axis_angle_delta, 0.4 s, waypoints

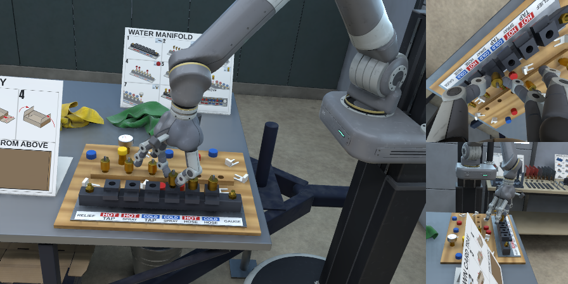R 605 131 116, 6 -9 -99, 69 -72 10, 19, tips 0 -23 175, 30 94 176, 0 20 178, -30 94 176. Camera 699 988 707, -18 -85 -49, -98 15 10

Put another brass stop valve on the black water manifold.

position: 0.0 0.0 -0.9; gripper: 0.5; thumb: 0.0 0.2 0.0; index: 0.0 0.0 0.0; middle: 0.0 -0.4 0.0; ring: 0.0 0.0 0.0
